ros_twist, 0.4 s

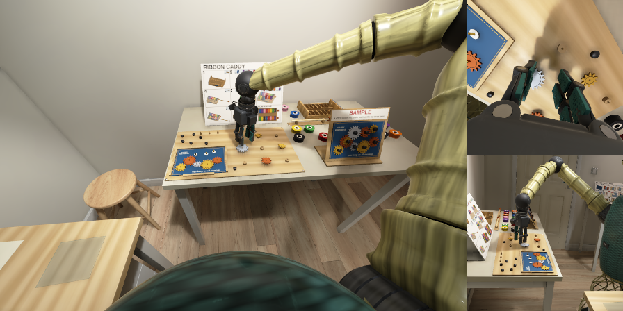R 678 -168 854, 0 0 -100, 37 -93 0, 43. Camera 130 -16 1300, 70 -13 -70, -19 -98 0

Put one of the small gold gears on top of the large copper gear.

twist: {linear: {x: 0.093, y: -0.163, z: -0.002}, angular: {x: -0.02, y: 0.00, z: 0.27}}
gripper: {position: 0.043}
